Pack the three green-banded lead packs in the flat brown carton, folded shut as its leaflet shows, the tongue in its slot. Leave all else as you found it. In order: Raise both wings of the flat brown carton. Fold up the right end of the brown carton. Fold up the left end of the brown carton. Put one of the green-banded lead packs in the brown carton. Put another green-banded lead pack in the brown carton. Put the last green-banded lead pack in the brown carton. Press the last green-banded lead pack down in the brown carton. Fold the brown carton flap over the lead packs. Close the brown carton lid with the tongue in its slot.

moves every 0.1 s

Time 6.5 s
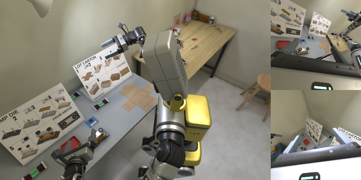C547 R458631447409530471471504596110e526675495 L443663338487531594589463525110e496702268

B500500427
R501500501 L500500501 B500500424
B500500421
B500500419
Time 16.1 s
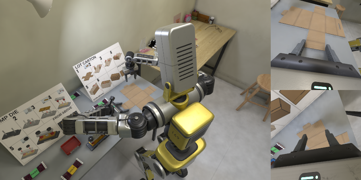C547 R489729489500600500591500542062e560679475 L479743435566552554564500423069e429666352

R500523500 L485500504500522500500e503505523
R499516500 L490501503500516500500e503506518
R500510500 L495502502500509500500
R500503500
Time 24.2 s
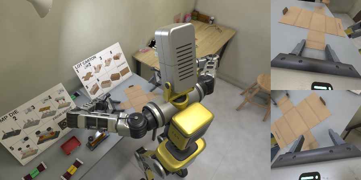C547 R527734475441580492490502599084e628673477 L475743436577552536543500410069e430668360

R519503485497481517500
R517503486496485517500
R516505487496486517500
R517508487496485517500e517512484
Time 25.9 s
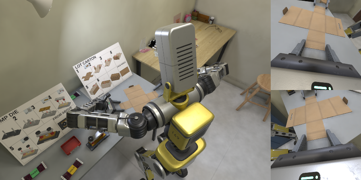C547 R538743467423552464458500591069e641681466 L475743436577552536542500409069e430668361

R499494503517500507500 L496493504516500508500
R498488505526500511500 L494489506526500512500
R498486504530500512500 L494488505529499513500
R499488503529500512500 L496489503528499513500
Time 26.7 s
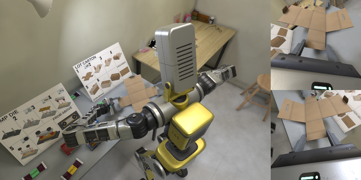C547 R537736469409541495468437571069e650681457 L473736438563541566532563429069e430676341

R501503500493499496500 L498503500493499496500
R501506499484499492500 L498506500483499492500
R502508499478500489500 L499508499478499490500
R503510497475500487500 L500509498474499488500
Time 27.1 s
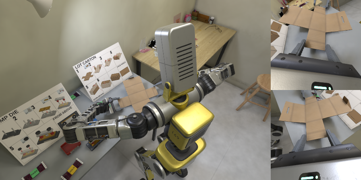C547 R537737469411545488464449578069e647678461 L473738438566545560536551422069e429673346

R504511496472499487500 L501511497471499487500
R504512495471499487500 L501512496470499487500
R504509493471499486500 L502508493471499487500
R505499489472499486500 L503499490471499487500
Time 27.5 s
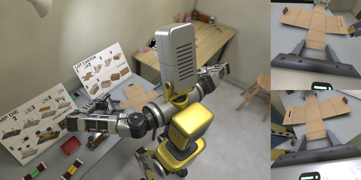C547 R538742466423553465458499591069e642680466 L474742436577552536542501409069e430670358

R506491486472499487500 L504491488471500488500
R507488486471499487500 L504489487471500488500
R506489487471499487500 L504490487470499487500e503502513
R506489489470499487500 L503490488470499487500e504507513
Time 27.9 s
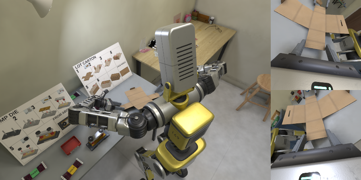C547 R541738461433548443463545581069e638681468 L477738431587547514537455419069e431668366

R505491491475499489500 L502492491475500489500e504508510
R503495495487499494500 L501496495486500495500e502504506
R501501500500499501500 L499502499500500501500e500500500
R498504506515499508500 L496506505515499507500
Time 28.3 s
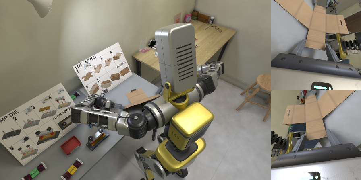C547 R542736459437541434468564570069e636682469 L478736429591540505532436430069e432670368

R496508509525499512500 L494510509525499511500
R495510511529499513500 L493512511528499514500
R495511513530499514500 L493512512529499514500
R495512514530499514500 L493512514530499514500
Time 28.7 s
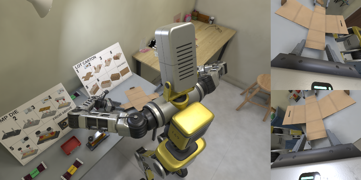C547 R540740463429551452460526588069e640681467 L475740433583550523540474412069e430671361

R495508511527498508500 L494509512523500516500
R496497505520498494500 L497498508508500520500e497479499
R496488500514498482500 L501489504496500522500
R495486498511498478500 L503485503491500523500e503456517
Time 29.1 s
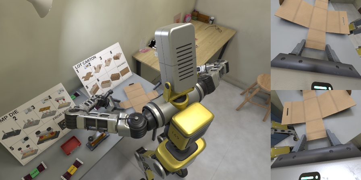C547 R538740466433568470459500591069e640677468 L474740436567568531542500409069e430664360

R494488497509498477500 L505487503490500523500e506459520
R494491496509499477500 L506490503489500522500e510465526
R495494497509499477500 L505494503490500523500e514469531
R496499498510499477500 L503499502490500523500e517474533
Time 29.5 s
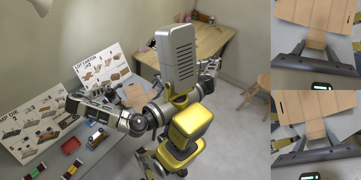C547 R536736465461590483458499591069e629676476 L476736437540590518542499409069e433648370

R498503498510499476500 L502503501490500523500e519481535
R499506498509499476500 L501506500489500524500e520490536
R499508499509500476500 L501507501490500524500e522497537
R499509499510500476500e446499511 L501509501490500524500e523504537
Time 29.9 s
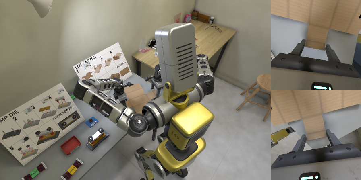C547 R535738465495600498458499591069e608677483 L477738437506600502543499410069e442643386

R499508499508500480500e453497506 L501508501492500520500e520508530
R499504499504500490500 L500505501497500510500e510506515
R500501499500500497500
L500500500501500500500
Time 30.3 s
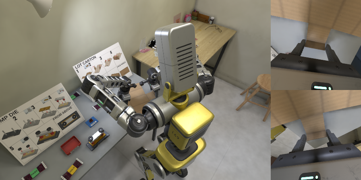C547 R535740465512599507458499591069e595676484 L477740438488599494542499409069e447645394

hold
R501501500499500500513 L500500500501500501513
hold
hold
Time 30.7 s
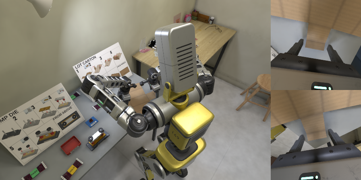C547 R535740465512599507458499591082e596676484 L477740438488599494542500409082e447645394

L500500501500500500500
R500500500497500504500 L500501500502500496500
R502501501493500513500 L498501499506500486500
R504501501490500522500 L496501497509500478500
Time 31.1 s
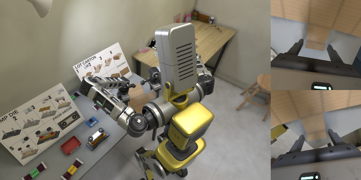C547 R535740465504600501458501591082e602677484 L477740438496600498542500409082e443646389

R505501502489500525500 L495501497511500474500
R505500502488500526500 L495501497512500474500
R505499502488500526500 L494500498512500475500
R506498502489500526500 L494499498511500475500
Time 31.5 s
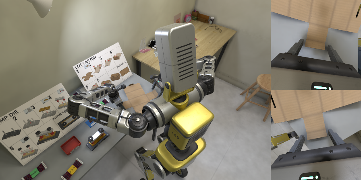C547 R537740466467593484458501591082e627677477 L475740437534593515542500409082e432657368

R506498502488500525500 L494498498511500474500
R506497503488500525500 L494498497512500474500
R506497504489500526500 L493497497512500475500
R505497504491500522500 L494497497510500479500
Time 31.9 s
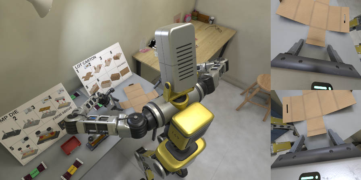C547 R540739467436570469457501590082e641675468 L472739435565570530542499409082e429671353

R503498503495500512500 L497498499506500488500
R500499501499500504500
hold
hold
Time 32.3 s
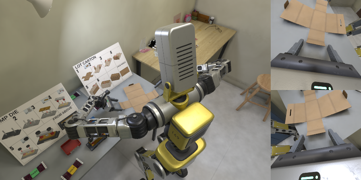C547 R541739468429562467458500591082e643675466 L471739435572561534542500409082e430675351

R500500499
R500500499500500500460 L500500500500500500460
R500500500500500500460 L500500500500500500460
R500500500500500500465 L500500500500500500460
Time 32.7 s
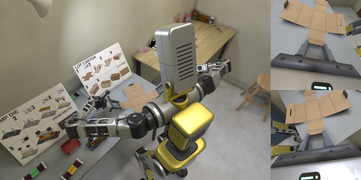C547 R541739468429562467458500591039e643675466 L471739435572561534542500409040e430675351

L500500499500500500477
hold
L500500500
hold
R498501499 L502501501
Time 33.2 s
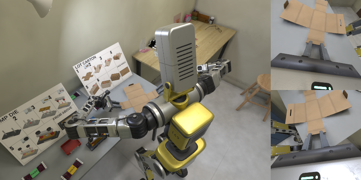C547 R541739468429562467458500591026e643675466 L471739435572561534542500409025e430675351

R495502497 L505502502
R493499496 L508499503
R492495496 L508495504
R489494496 L510494505
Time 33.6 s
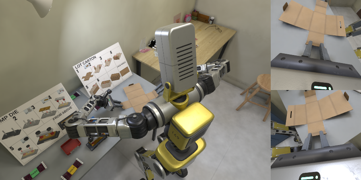C547 R538738466429562467458500591026e642676467 L474738436572561534543500410025e430675352

R487496495 L513496506
R487499494 L514499506e500496509
R487502494 L513503506e501499511
R488506495 L511507505
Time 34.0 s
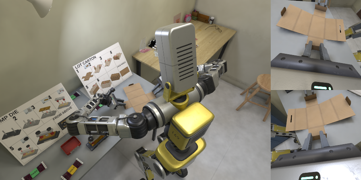C547 R533737464429562467458500591026e638678469 L479737439572561534542500409025e430674355

R490510495 L510510504
R493512497 L508512503
R495512498 L505512502
R498508499 L502509501
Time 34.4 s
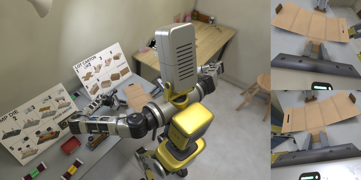C547 R529742462429562467458500591026e635681470 L483742440572561534542500409026e431677358

hold
R500501500
L500501500
hold
hold
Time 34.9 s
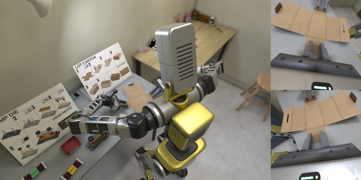C547 R529742462429562467458500591026e635682470 L483742440572561534542500409025e431677358

L498494499
L495488498
L492487497
L490490496499500502500
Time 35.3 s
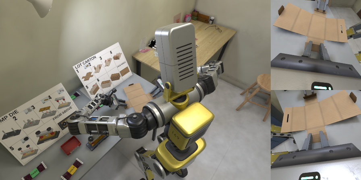C547 R529742462429562467458500591026e635682470 L481739439572561534543500410025e430675356

L488496495497500507500
L487502494494500514500
L488506494491500519500
L490505496491500519500
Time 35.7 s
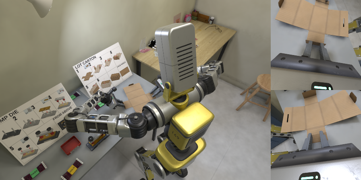C547 R529742462429562467458500591026e635682470 L476739437559576528543500410025e429668357

L499492500496500508500
L511479505502500495500e500494501
L524480511505500489500
L534489516505500490500
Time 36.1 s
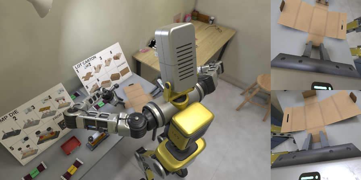C547 R529742462429562467458500591026e635682470 L479733439559576528543500410025e429664359

L540501518503501493500
L541510519502500496500
L539515518
L535517516e512505533
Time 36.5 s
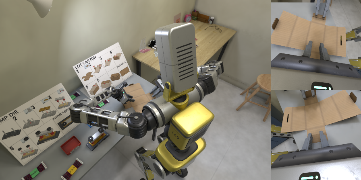C547 R529742462429562467458500591026e635682470 L497736447564571530542500409025e433669371

L525517511
L514515507500500500500
L506513502
R500500500 L502510501
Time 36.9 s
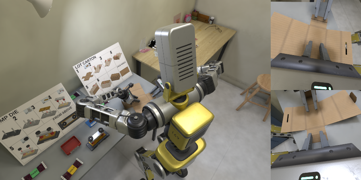C547 R529742462429562467458500591026e635682470 L504743451564570530542500409025e436672379

R502494501 L500506500
R504488502 L500504500
R507487504
R510490505500500499500
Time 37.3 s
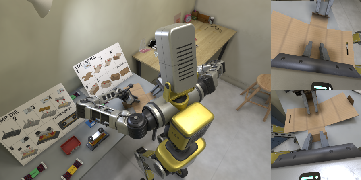C547 R531739463429562467458500591026e637680470 L504743451565570530542500409025e436672378

R512496506503500493500
R512502506506499486500
R512507505508499481500
R512508505510500478500
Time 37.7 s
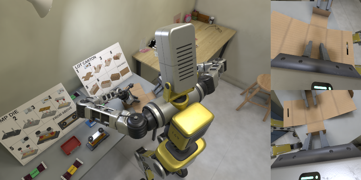C547 R536739465441576472457500590026e637676471 L504743451565570530542500409025e436672378

R508507504511500475500
R504506503512500473500
R502506502513501472500
R501505502512501473500e452501521
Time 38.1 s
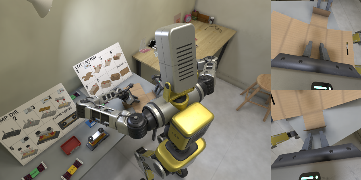C547 R539742466475596488457500590026e624677478 L504743451565570530542500409025e436672378

R500508501508500482500
R499511500504500491500
R498509498
R495503498
